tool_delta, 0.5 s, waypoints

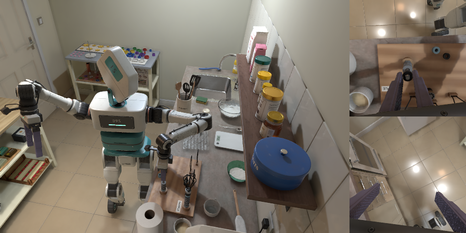R -598 784 747, -1 94 -34, -68 25 69, 128. L -19 1033 806, 1 100 0, 7 0 100, 22. Base. Camera 1193, 2 61 79, 100 -4 0

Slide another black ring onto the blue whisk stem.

R500500500 L500500536501501500496 B500500500
